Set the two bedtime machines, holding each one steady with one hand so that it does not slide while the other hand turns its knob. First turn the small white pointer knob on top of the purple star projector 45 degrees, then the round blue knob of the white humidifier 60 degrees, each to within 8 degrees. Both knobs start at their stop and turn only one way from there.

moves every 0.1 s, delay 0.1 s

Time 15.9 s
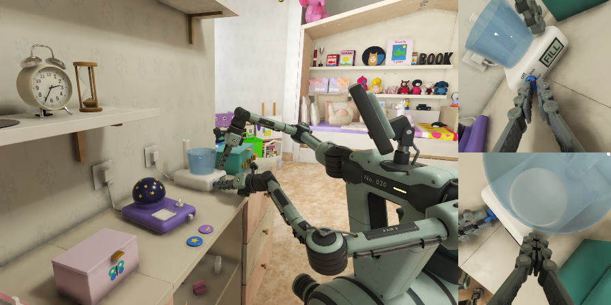C515 R492592536463593501485493599000e588562569 L492604508429531563565562543009e555594387

L500500499486505511500
L500500500487505511500
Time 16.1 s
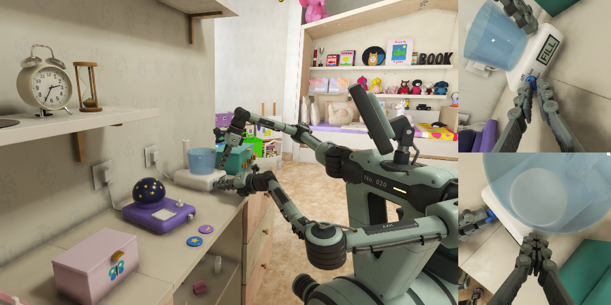C515 R492592536463593501485493599000e588562569 L492604508428531562561572534009e554590387

L500501500490505509500
L500501500492504506510
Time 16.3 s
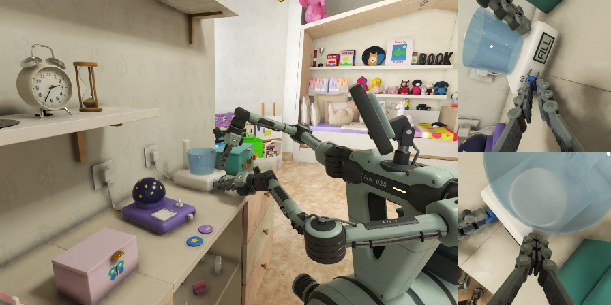C515 R492592536463593501485493599000e588562569 L492604508427531562556579527009e553587387

hold
hold
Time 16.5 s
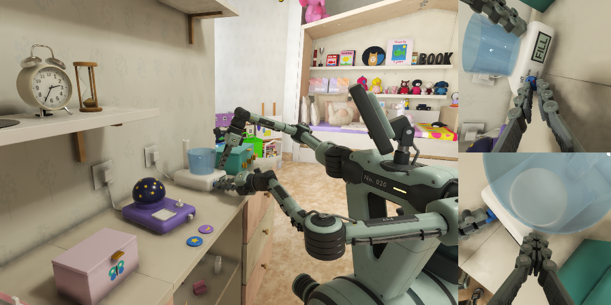C515 R492592536463593501485493599000e588562569 L492604508427531561554581523009e553585387

L499501500500501500500
hold
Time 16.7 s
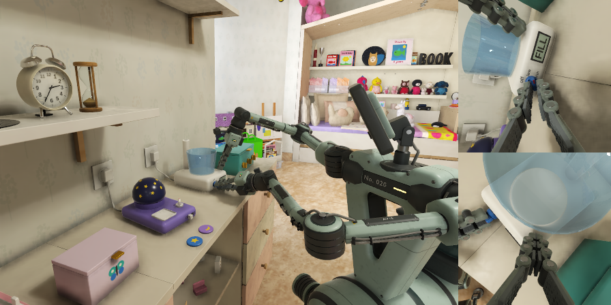C515 R492592536463593501485493599000e588562569 L492604508427531561554581523016e553585387

hold
hold
